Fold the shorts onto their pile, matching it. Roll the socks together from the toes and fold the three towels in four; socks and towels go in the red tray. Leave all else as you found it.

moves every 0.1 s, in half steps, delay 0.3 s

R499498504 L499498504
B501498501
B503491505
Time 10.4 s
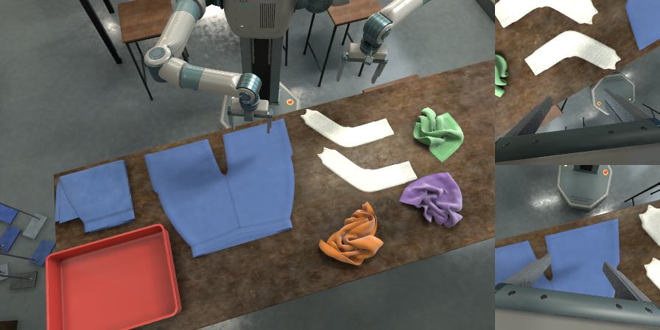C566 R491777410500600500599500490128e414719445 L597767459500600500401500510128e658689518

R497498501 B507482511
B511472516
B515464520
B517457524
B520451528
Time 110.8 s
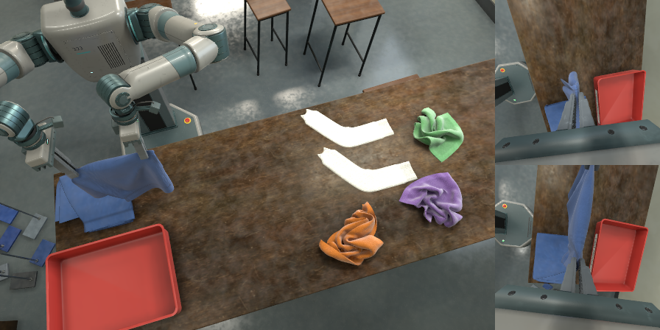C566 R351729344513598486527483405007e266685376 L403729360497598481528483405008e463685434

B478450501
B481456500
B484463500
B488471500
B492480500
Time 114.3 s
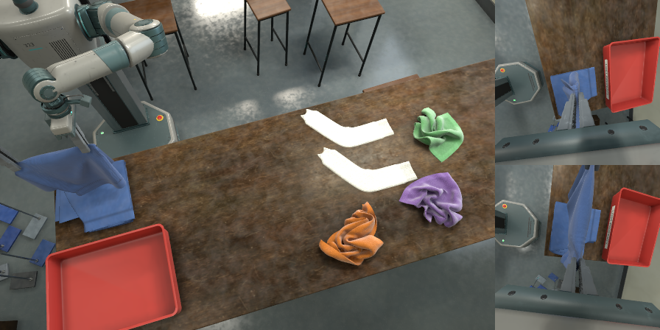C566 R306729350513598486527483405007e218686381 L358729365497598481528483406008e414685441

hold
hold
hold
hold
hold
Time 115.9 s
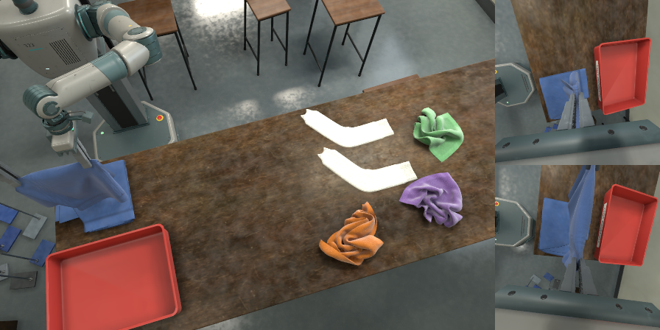C566 R309731336514598484528481406007e225688380 L362731351498598479528480406008e409687435

R513504443 L513504443494500500500
R513504445494500500500 L515502446
R515502446494500500500 L513502445494500498500
R515502446 L515502446494500498500
R513504445494500498500 L513504445494500498500
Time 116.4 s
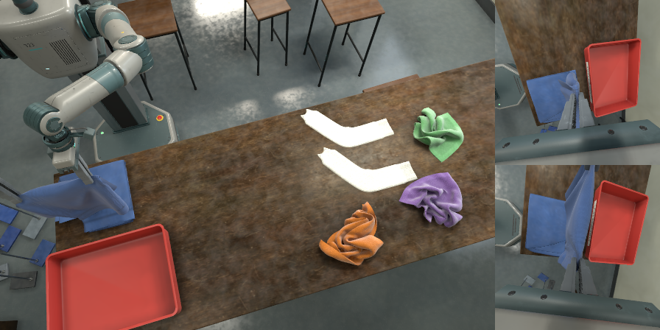C566 R313732323515597481527478406007e233690379 L365732338498597477527478406008e402689429

R511506449 L514504447494500498500
R507512464494500498500 L507512464494500498500
R504520484 L502520484494500498500
R500526500494500500500 L500526500494500498500
R500528506494500498500 L500528506
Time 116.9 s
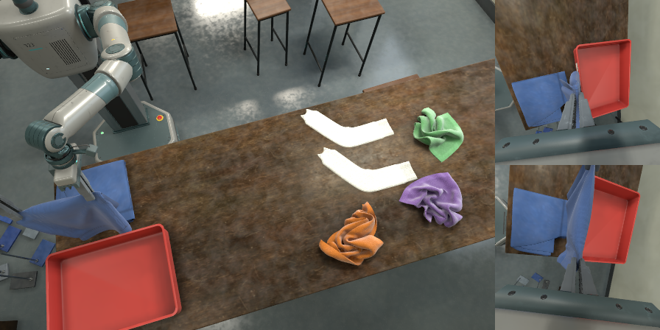C566 R316734310516597479527475407007e244692379 L369734325499597474527475407008e392692422

R498528506 L500528506496500500500
R499530504496500499500 L498530506496500500500
R496528509494500498500 L496528509494500498500
R495526518493500497500 L495526518493500497500
R493524525493500497500 L493524525493500497500
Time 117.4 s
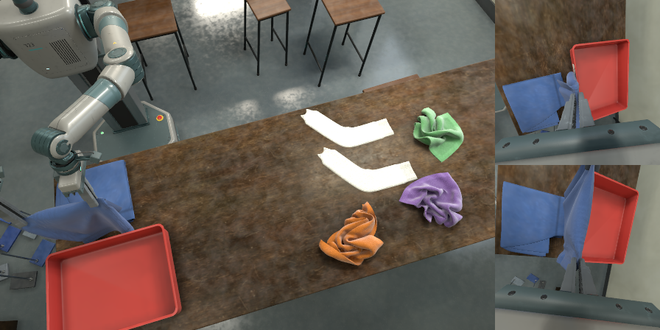C566 R317740307516596475527472408007e242696377 L369740323500596471527472408008e394695422

R492524527493500497500 L492524527492500499500
R492524527494500498500 L494524526492500499500
R493526525494500498500 L494526526494500500500
R493526525494500498500 L493526525494500498500e523508513
R494524526493500497500 L493524525494500498500
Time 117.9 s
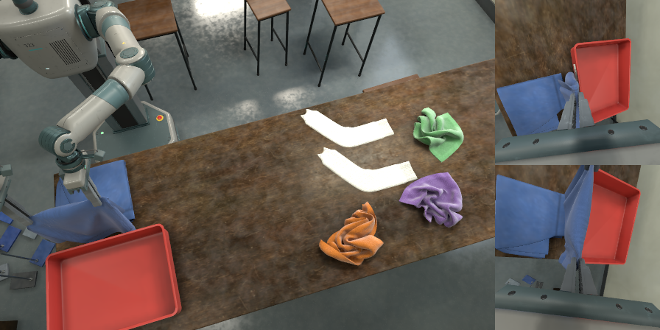C566 R316746310518594471526467409007e233699376 L368746326501594466526467409008e402698426

R492524527492500499500e475510499 L492522527493500497500
R492524527494500498500e477508500 L494524528492500499500
R492524527494500498500 L492526527494500500500
R493524525494500498500 L494526526494500500500
R494526526492500499500 L493526525494502498500
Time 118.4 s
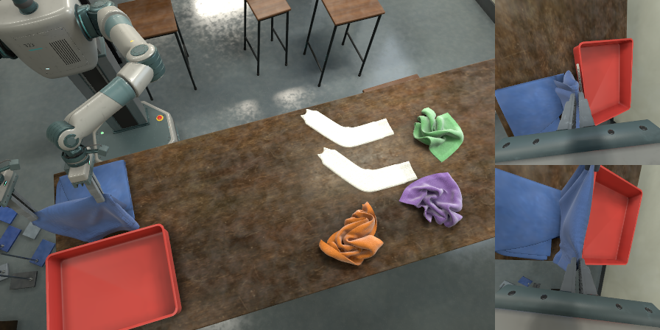C566 R315752315519592466526462411007e225701375 L367752330503592462526462411008e409699430

R493524525 L493522523494502498500
R495516519496500499500 L495514518496500499500
hold
hold
hold
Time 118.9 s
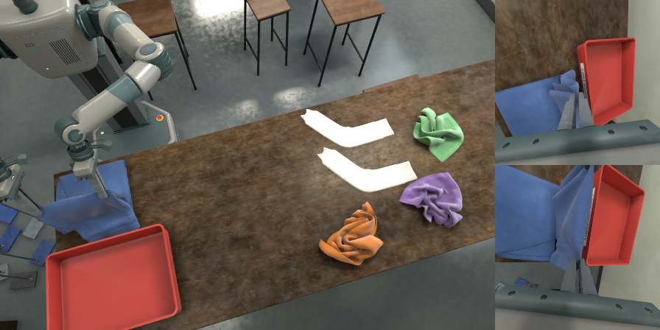C566 R313759321520590461525457413007e219703376 L365759336504590456525457413008e415702433

L499498502
R499496502
hold
R500496500
hold
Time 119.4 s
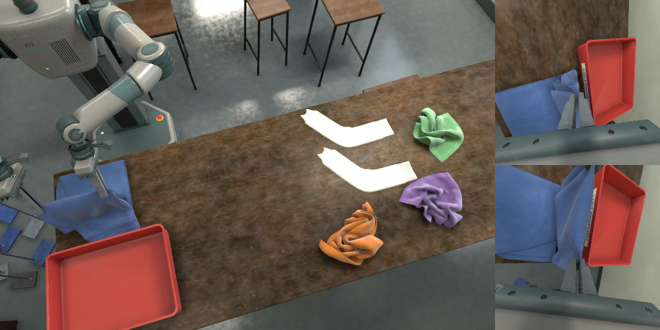C566 R313760322520590461525456413007e218704376 L365760337504590456525456414008e415703434

hold
hold
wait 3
R498500512496500499500 L498502512496500499500
R494504521 L494506521494500498500
R491508529494500498500 L493508529494500500500
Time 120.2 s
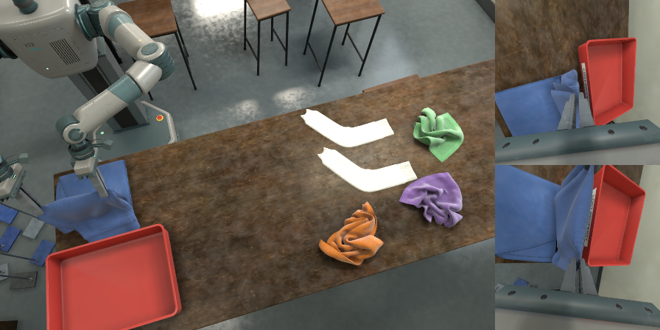C566 R313760322520590461525456413007e218704375 L365760337504590456525456414008e415703434

R490508531494500498500 L490506531494500500500
R493508529494500498500 L491508529494500498500
R493510529494500498500 L491510529494500498500
R492512527494500500500 L491514529494500498500
R491516529494500500500 L491516529494500498500
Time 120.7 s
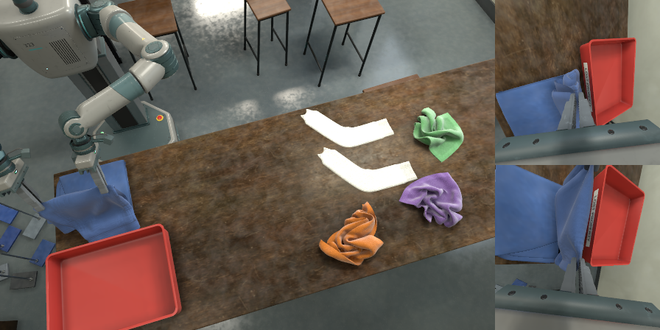C566 R312762326522588458524453415007e215704376 L364762341505588453525453415007e418703436

R493518529492500499500 L493518529494500498500
R493520529493500497500 L493518529492500499500
R491518529493500497500 L493518529492500499500
R491518529494500498500 L491518529493500497500
R491520529494500498500 L492520527493500497500
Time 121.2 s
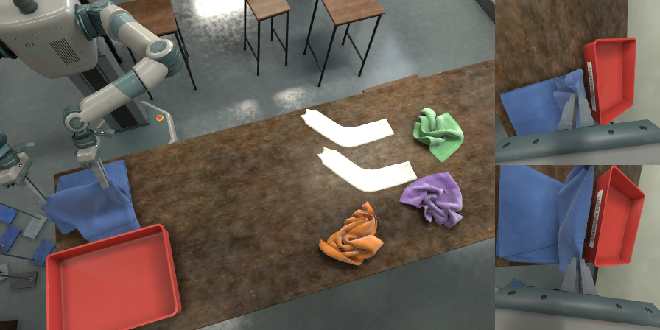C566 R310766332522586453524449418007e211705376 L362765347506586449524449417007e421705438

R492522527493500497500 L492522527493500497500
R493524525493500497500 L494522526493500497500
R493522525492500499500 L492522527494500498500
R494522528492500499500 L492522527494500500500e507512505
R494522528492500499500e492512499 L492524527492500499500
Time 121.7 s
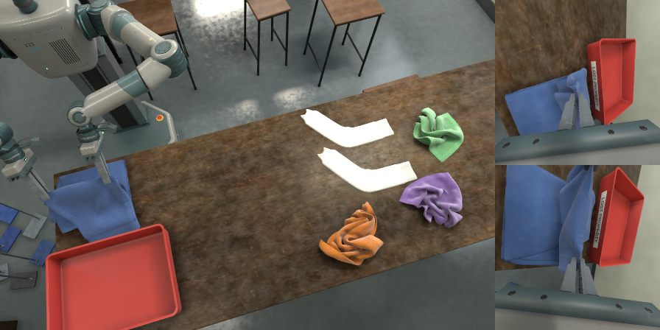C566 R308770337524583449523444420007e207709376 L360770353507583444523444420007e424708441

R492524527493500497500 L494522526493500497500
R493522525493500497500 L494522526493500497500
R493524525493500497500 L494522526493500497500
R493520523492500499500 L493522525493500497500
R495514518 L494514517
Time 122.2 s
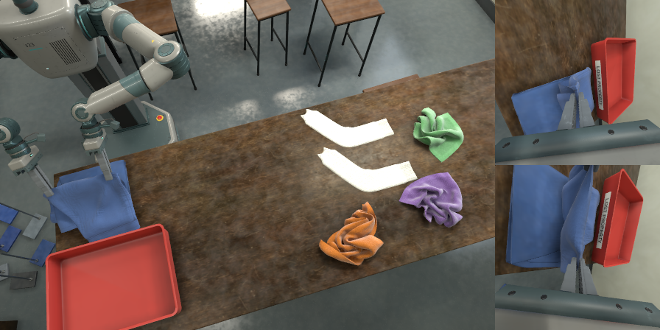C566 R307776343525579444522439424007e206712376 L359776359509579439522439424007e426711442

hold
L499500504
hold
hold
hold
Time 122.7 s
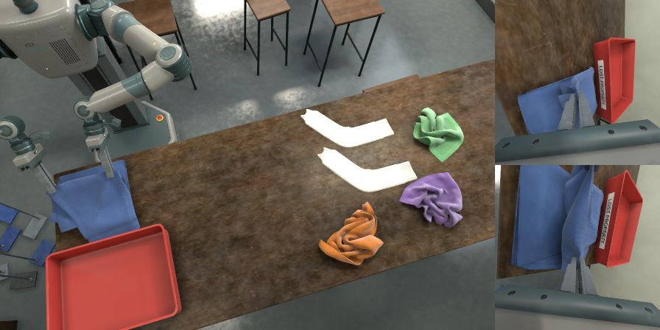C566 R306780347526576441521436426007e205715376 L358780362510577436521436426007e426714442

hold
L502498501
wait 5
R496502511498500499500 L496504511496500499500
R495508519496500499500 L495508519494500500500
R493514525494500498500 L493514525494500500500
R492514527494500498500 L492514527494500500500
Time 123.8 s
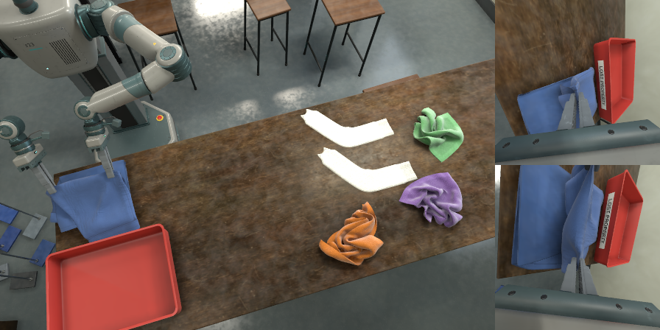C566 R306780347526576441521436426007e205715376 L358780362510576436521436426007e426714442

R492514527494500498500 L493514525494500498500
R492516527494500498500 L493514525494500498500
R494516526494500498500 L493514525494500498500
R494514526494500498500 L494516528494500498500
R494514526494500500500e508512497 L494516528494500498500
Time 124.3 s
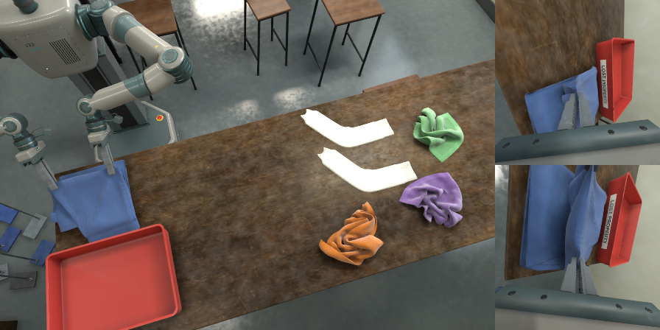C566 R304783352527574438520433429007e204718376 L357783367510573433521432429007e427718442

R492514527494500500500 L494516528494500498500
R493516525494500500500 L493514525494500498500
R493518525494500498500 L493516525494500498500
R493518525494500498500 L493518523494500498500
R493518523494500498500 L493518523494500498500
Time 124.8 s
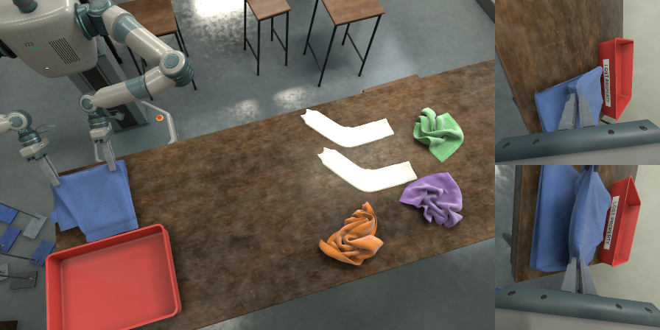C566 R303787357528571435520430432007e205722375 L355787372511570430520429432007e427722442

R493518523494500498500 L493516525494500498500e496518494
R493518523494500500500 L493516525494500498500
R493516525494500500500 L493516525494500498500
R493516525494500498500 L493516523
R495518524496500499500e507520498 L496518522496500499500
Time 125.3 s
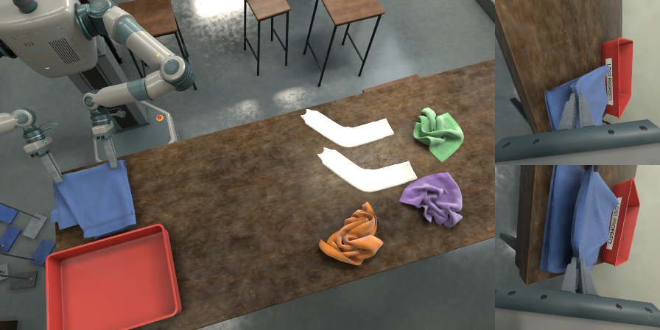C566 R301792362529568432519427435007e206727375 L353792377512567427519426435007e427727441

R494520521496500499500e507516498 L494520521496500499500
R495520519e511518500 L495522519
R495520518496500499500 L495520518496500499500
R498512512498500499500 L495514513
hold
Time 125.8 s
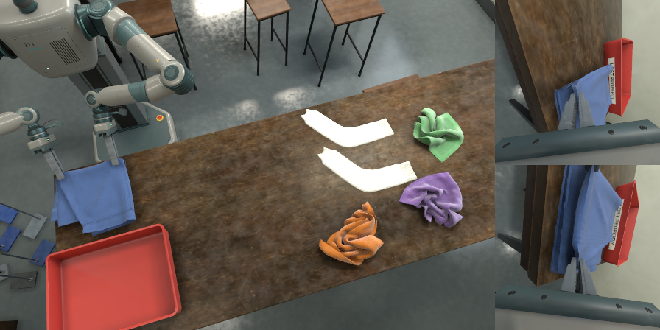C566 R300796367530565430518424437007e208732375 L352796382513565425518424437007e425732440

R499500504
hold
hold
hold
hold
R499500504
